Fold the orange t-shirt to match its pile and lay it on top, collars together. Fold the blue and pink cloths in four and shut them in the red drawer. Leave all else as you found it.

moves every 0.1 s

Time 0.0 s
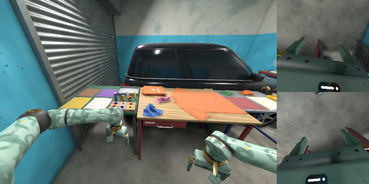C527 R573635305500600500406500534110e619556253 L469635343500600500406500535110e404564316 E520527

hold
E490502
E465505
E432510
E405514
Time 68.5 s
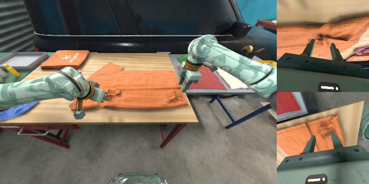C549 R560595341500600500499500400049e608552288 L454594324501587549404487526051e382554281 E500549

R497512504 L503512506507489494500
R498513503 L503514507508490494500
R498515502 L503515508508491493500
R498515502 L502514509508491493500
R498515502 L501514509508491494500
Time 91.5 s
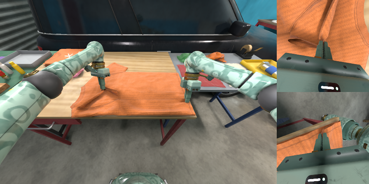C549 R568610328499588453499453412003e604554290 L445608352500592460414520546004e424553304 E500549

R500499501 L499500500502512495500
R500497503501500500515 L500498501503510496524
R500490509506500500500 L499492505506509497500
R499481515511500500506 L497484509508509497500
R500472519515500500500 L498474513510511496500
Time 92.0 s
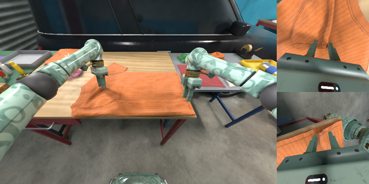C549 R568606331499592460499460408036e605553290 L444606354499595468426521563036e420553303 E500549

R500467522517500500500e506490498 L498467517511512496500
R500464528517500500500e501490501 L499464522512513497500
R500467530515500499500 L499466524512513498500
R500479520510500500500 L500479517507509499500
R500492507 L500492506
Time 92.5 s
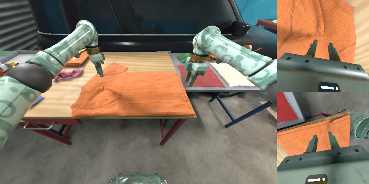C549 R568590344500599485499485401036e605547291 L444590365500599486442512581036e420546304 E500549

L500499500501500500500
hold
hold
hold
L499500498
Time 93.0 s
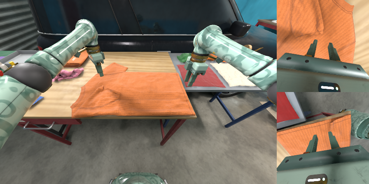C549 R568590345499599486499486401036e605548290 L443590365500599486442511581036e420546304 E500549

R498499498 L498500496 B502500498
R496499497500499499500 L497499495 B504500497
R496500497 L496499494500499500500 B505500496
R495500496500499500500 L494500492 B506500495
R494499494500499500500 L493499489500498500500 B507499494
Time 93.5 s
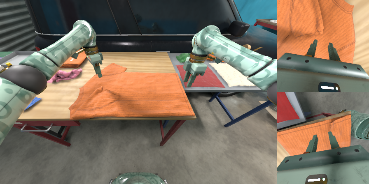C549 R566590343500599486500486401036e605547290 L442590362500599487441511580036e415547303 E500549

R493499494500498500500 L492499487 B509499493
R492500493 L491500486499499500500e481506491 B510499493
R491500493500498500500 L490500485499498499500 B511500491
R490499492 L489499484 B512500490
R489498491500498501500 L488498482500498500500 B513499489
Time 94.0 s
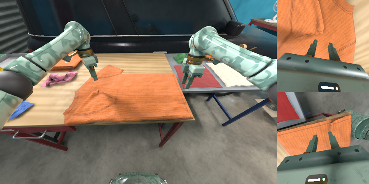C549 R562590340501599486503486401036e605547290 L437590355501599486439511578036e404549298 E500549

R488499490500498501500 L488499480500498500500 B514499489
R488500489500498500500 L488500479500497500500 B515499489
R488500489500497500500 L487500478 B515499488
R487499489500497500500 L486500477499498500500 B516499487
R487500488500497500500 L487499476499497500500 B516499486
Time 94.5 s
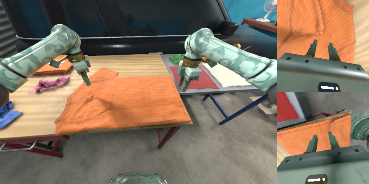C549 R556590335501599487507487401036e605547291 L430590344501599487436511576036e392549291 E500549

R487499487 L486499476499497500500 B517499486
R487500487499497500500 L486500475500497500500 B517499487
R487499487500497500500 L486499475500497500500 B518499486
R486500487500497500500 L486500475499497500500 B518499486
R487499487500497500500 L487499475499498500500e483501480 B518499486
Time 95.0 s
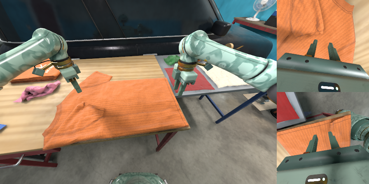C549 R549590328502599487512487402036e604547291 L422590332502599487432511572036e380548280 E500549

R487500487 L488499475500498500500 B517499486
R488499487500498500500 L488499474500497500500 B517499486
R489499487500497501500 L488500475499497500500 B516499487
R489499487499497501500 L489500476499497500500 B516499488
R489500488499498500500 L490500477 B515499488
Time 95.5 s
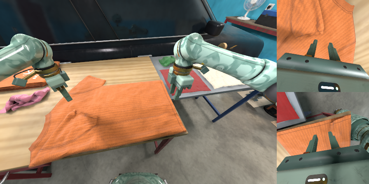C549 R542590322502599487517486402036e603546292 L416590319502599487428511569036e372548268 E500549

R489499488500498500500 L490499478500498500500 B515499488
R490499489500497500500 L491499479500498500500 B514499488
R491499489e496503502 L492499481500498500500 B513499489
R492500490500498500500 L492500482499498500500 B512500491
R493500490 L493499483499498500500 B511500492
